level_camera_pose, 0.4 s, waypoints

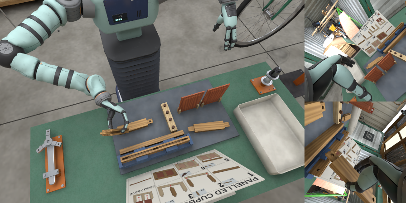R -142 637 211, 2 34 -94, 98 -21 -6, 31, tips 13 17 104, 17 61 105, 3 61 105. L 243 467 501, 0 100 0, -30 0 96, 81, tips 13 10 103, 18 -89 104, 3 -90 105. Base. Camera 832, -1 89 46, 100 2 0
R464659303502534406598479494031t500500500i500500500m500500500 L561617375500600500470500596081t500500500i500500500m500500500 B500500500

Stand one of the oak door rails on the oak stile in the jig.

R467657289518509402598493518016t501519495i500488497m500493498
